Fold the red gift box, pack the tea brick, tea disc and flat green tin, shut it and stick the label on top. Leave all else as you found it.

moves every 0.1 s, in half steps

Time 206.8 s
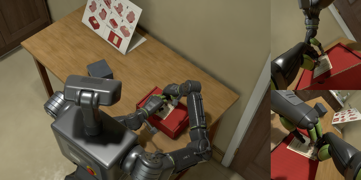C553 R537854493501600499425501567026t511526625i521567626m504567625r488568622l473570609e559820407 L528849485544577547448564444016t515469624i521438625m503438625r487437622l473435609e422855459

Rt503501499
L497502497
R498502499500502502500t503500500 L497508497
R497504497 L495512497
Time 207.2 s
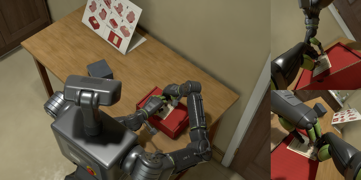C553 R537854493500600500426500567025t514527624i521567626m504567625r488568622l473570609e559821406 L527850484544576547448564444016t515469624i521438625m503438625r487437622l473435609e421855458

R497506497500502500500m501500500 L496514499
R498506499500502500500 L495512495
Rt503500501 L489508488
Rt503500501 L484504483t500503501
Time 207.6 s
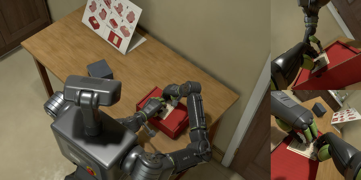C553 R537854493500600500426500568025t514527624i521567626m505567625r488568621l473570609e559821406 L526852483544576547448565444012t516465623i521438625m503438625r487437622l473435609e419855457

Rm499500500 L484502483
L487502487t499506502
R499508496t503499501 L492502492t499507502
Rt504499500
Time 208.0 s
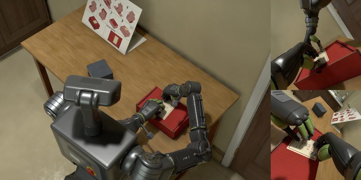C553 R537854493500600500426500568024t514528624i521567626m504567625r488568621l473570609e559821406 L524852481544576547448565444012t515465623i521438625m503438625r487437622l473435609e417855456

Lt499508502
Lt499509502
R497502497t504487501i500510500m500510500r500510500l499510500 Lt499510502
R497494497t504485501i500512500 L498504499
R498484499t503485500l500508500 Lt499511502
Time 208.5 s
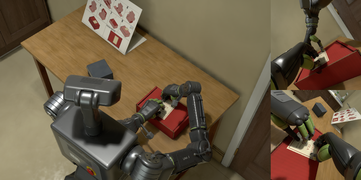C553 R537854492500600500426500568040t518519625i521574626m504574625r488575622l472577609e559821406 L524852481544576547448565444013t515465624i521438625m503438625r487437622l473435609e417855456

R500474500t499493500i500503500
R505468495t497501500 L498494499t499512502
R515464486t497504500i500499500 L498476499t499513502
R525460482 L498458499t499511502
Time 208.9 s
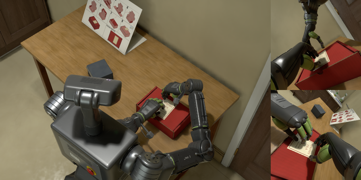C553 R539848491500600500426500568048t516514625i521578626m504577625r488577622l473580609e561819405 L524850481544577547448564444021t515474625i521438625m503438625r487437622l473435609e418855456

R530458479 L500448498t500501500
R523466482 L500456498t500493499
R510482489 Lt501492499
Lt501494499
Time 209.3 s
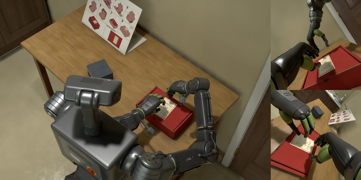C553 R544841488500600500427500568046t515516625i521577626m504577625r488577622l473580609e564816403 L524842480544576547448564444019t515472625i521438625m503438625r487437622l473435609e422855457

R498498500 L498498500
R498498500
Lt500499500
R499496496t500496500i500505500m500505500r500505500l500505500 L496496501t500505500i500494500m501494500r500495500l500494500
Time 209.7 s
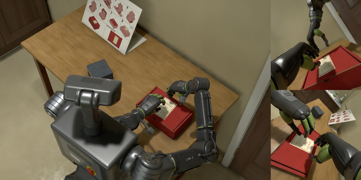C553 R544841488500600500427500568046t515516625i521577626m504577625r488577622l473580609e564816403 L524842481544576547448564444017t515469624i521438625m503438625r487437622l473435609e422855457

R515484478t500493500i500507500m500508500r500507500l500507500 L479478515507500494500t500517500i500482500m501483500r500483500l500485500
R536472459 L459458534515500486500t500521500i500479500m500480500r500483500l499480500
R545466446m500503500 L448452543517500484500m500484500r500487500l500485500
R545466444 L445458548515500484500r500492500l500492499
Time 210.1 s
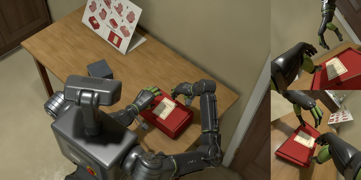C553 R550837480500600501427499568059t515510625i521584626m504584625r488584622l473587609e568814397 L517835487550569553453573450055t515488625i521418625m504418625r487420622l472416610e413853462

R544468441r500501500 L445466554512500489500
R543472439 L444476558508500492500
R541478437 L442480561507498494500e429470531
R540482435 L442482561505498495500
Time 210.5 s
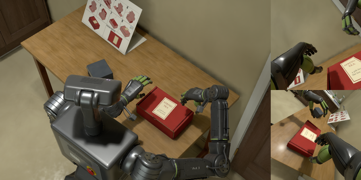C553 R560831467500600501427499568060t515509625i521584626m504584625r487585622l473587609e573812386 L505829500554561558458579456060t515491624i521416625m504415625r487415622l472413609e398847471

R540482433 L442484561505500495500
R537482436 L445484556505500495500
R524490460 L463488537
R507496486
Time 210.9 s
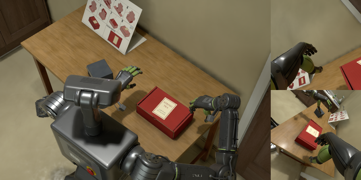C553 R568828455500600501427499568060t515509625i521584626m504584625r487585622l473587609e575810375 L494825511556558560461582458060t515491624i521416625m504415625r487415622l472413609e384838476

hold
hold
L498498499
hold
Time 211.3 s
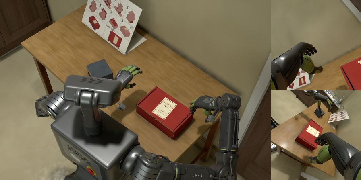C553 R568828455500600500427499568060t515509625i521584626m504584625r487585622l473587609e575810375 L495825511556558560461582458060t515491624i521416625m504415625r487415622l472413609e383838476

hold
hold
hold
hold
